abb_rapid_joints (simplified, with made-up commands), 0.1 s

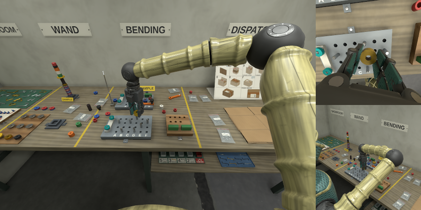R joints 119 8 70 98 -63 -72 97, 638 191 887, 1 0 -100, -28 -96 0, 36. Torso joints 458. Base. Head 7 37. Camera 137 11 1321, 79 10 -60, 12 -99 0
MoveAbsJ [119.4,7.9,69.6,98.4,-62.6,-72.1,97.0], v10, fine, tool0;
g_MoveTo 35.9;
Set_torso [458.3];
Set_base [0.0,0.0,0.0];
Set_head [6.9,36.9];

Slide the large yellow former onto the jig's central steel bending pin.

MoveAbsJ [118.9,4.5,69.8,97.3,-62.5,-70.6,99.1], v300, fine, tool0;
g_MoveTo 26.1;
